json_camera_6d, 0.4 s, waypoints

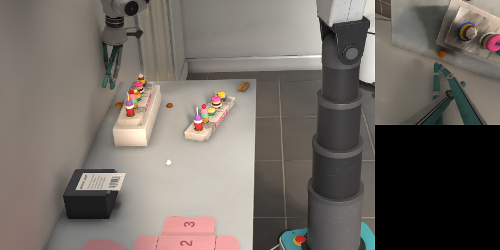R -248 -144 2087, -8 86 50, -29 46 -84, 48, tips 0 79 173, -3 8 213, 0 -4 212. Base. Camera 964, -8 -87 -49
{"arm": {"position": [-0.248, -0.144, 2.087], "rotation": [0.954, 0.212, -0.210, -0.287, 0.461, -0.839], "gripper": 0.048, "thumb": [0.000, 0.079, 0.173], "index": [-0.003, 0.008, 0.213], "middle": [0.000, -0.004, 0.212]}, "base": [0.000, 0.000, 0.000]}

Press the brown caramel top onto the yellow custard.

{"arm": {"position": [-0.251, -0.111, 2.103], "rotation": [0.956, 0.221, -0.195, -0.279, 0.462, -0.842], "gripper": 0.046, "thumb": [0.000, 0.079, 0.174], "index": [-0.004, 0.005, 0.212], "middle": [0.000, -0.001, 0.213]}, "base": [0.000, 0.000, 0.000]}
